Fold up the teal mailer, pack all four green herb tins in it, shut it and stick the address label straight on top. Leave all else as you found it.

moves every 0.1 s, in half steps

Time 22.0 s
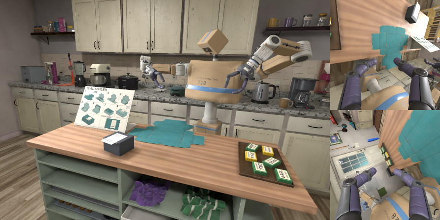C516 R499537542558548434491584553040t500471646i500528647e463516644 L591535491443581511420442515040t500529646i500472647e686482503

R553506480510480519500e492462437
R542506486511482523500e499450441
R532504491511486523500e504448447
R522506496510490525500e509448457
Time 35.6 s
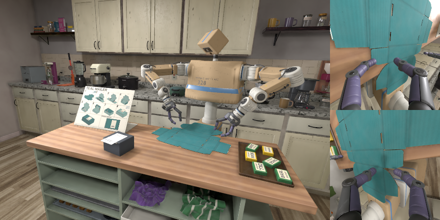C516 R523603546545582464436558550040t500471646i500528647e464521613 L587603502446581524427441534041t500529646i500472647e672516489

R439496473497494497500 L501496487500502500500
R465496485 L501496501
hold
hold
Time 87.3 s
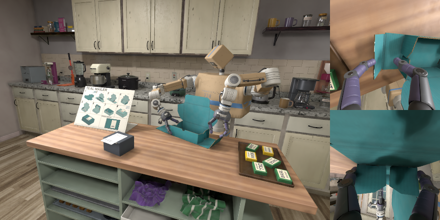C516 R523613530562561450562501578126t500430647i500582641e489559619 L576598483485598510419482555038t500528646i500474645e640518485

L522506482509500514500
L531502474516500522500i500507500
L535500472519500527500i500496502
L538512472517500529500i500488503
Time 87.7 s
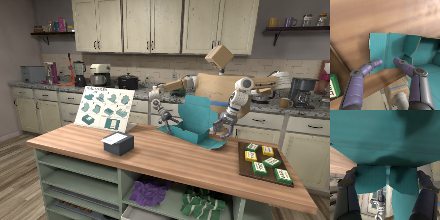C516 R523613530561561450563501578126t500430647i500582641e489560619 L581599478472594520423466553026t500528646i500486644e653522480

L535530472517500529500i500487503
L527546478519500527500i500490502
L519550487517500523500
L499532507511500515500
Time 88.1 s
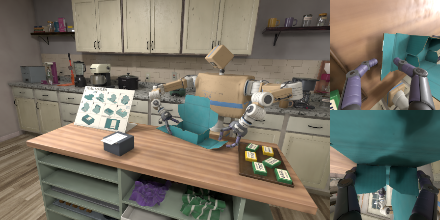C516 R523613529561561450563501578126t500430647i500582641e489560619 L586608473454583532432444547038t500528646i500473646e667534477

L481508521505500507500
L479488527499506501500
L481472528499510499500
L476450527499508499500
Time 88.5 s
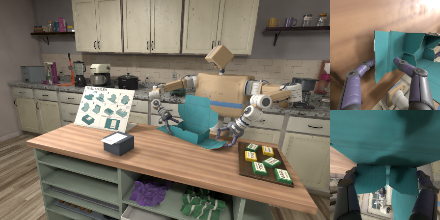C516 R523613529561561450563501578126t500430647i500582641e489560619 L582607478454581535435442549040t500528646i500472647e665535477

L469432526499502499500e472458507
L464428532498500496500e469454508
L461430538495500493500
L455438545492500491500
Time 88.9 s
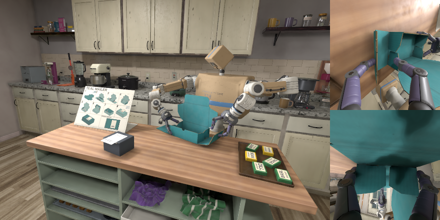C516 R523613529561561450563501578126t500429647i500581641e489560619 L575593485456583533434445551042t500528646i500470647e659525479

L448450550491500486500
L442462553489500485500i500503499
L440470556488500487500
L440480559489500488500i500504499
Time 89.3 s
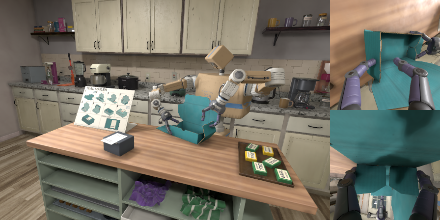C516 R523613529561561450563501578126t500429647i500581641e489560619 L563584495465590526428456555041t500528646i500470647e643516485

L448488553492500491500
L496488507
L553486458502500504500i500504500
L581492433508500509500
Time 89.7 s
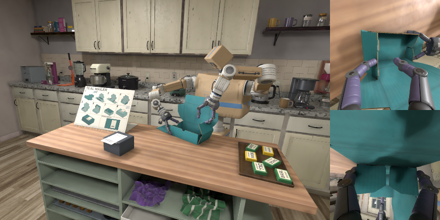C516 R523613530562561450563501578126t500429647i500581641e489560619 L561582497468592524427461556039t500528646i500473646e639514487

L582502431509500511500
L578510433509500511500i500501500
L577516434511500512500i500498500
L574528437511502515500
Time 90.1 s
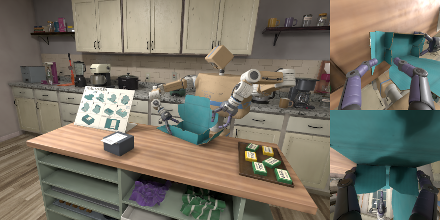C516 R523613530561561450563501578126t500429647i500581642e489560619 L578584482460587530431450552038t500528646i500474646e659519481

L570542439511500515500
L559558448511500515500
L547576462512500516500
L516582488512500516500
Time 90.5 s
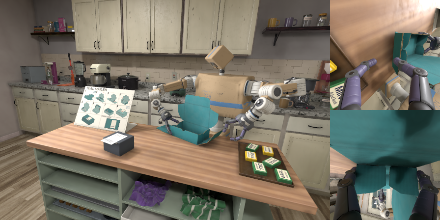C516 R523613529561561450563501578126t500429647i500581641e489560619 L590597471450578538438437547040t500528646i500472646e671530478

L487572515511500515500
L468544530508500509500
L460510537
L458490538
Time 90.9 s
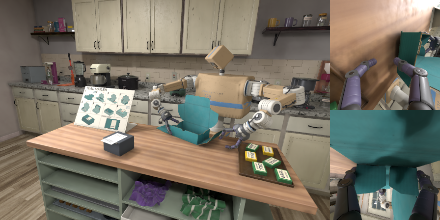C516 R523613529561561450563501578126t500429647i500581641e489560619 L585607475445572543443430544040t500528646i500472646e670539477

L458482538
L463476536
L464472538
L465472536t500501500
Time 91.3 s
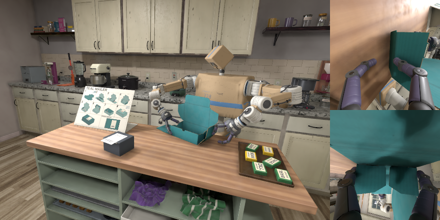C516 R523613529561561450563501578126t500429647i500581641e489560619 L576603483445572543443431544039t500528646i500472646e666538477

L463474536
L460478539497500497500
L460482539494500495500e458482503
L460488539485500481500t500503501e433460510
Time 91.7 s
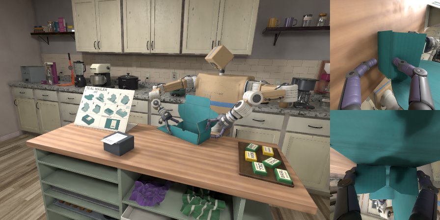C516 R523613529561561450563501578126t500429647i500581641e489560619 L568599491447574541442433545038t500527645i500472646e660535477

L461492538474502466500
L468500530463506457500t500504501
L477510520457508452500t500504501
L489524509460508457500
